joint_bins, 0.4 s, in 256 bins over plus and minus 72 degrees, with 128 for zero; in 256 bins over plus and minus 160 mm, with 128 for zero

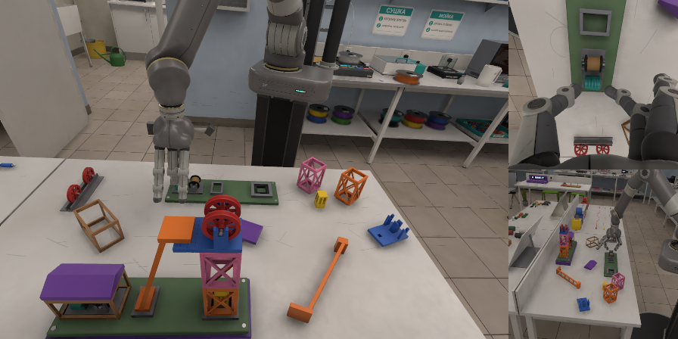R joints 5 39 -19 114 15 35 -70, 525 -176 74, 2 0 -100, 94 33 2, 41, tips 0 -33 176, 30 109 169, 0 31 178, -30 112 167. Torso joints 785. Camera 1021 162 521, -79 -19 -59, -29 95 8

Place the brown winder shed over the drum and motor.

122 133 116 102 120 157 151 119 128 116 128 128 135 121 128 140 128 128 131 125 128
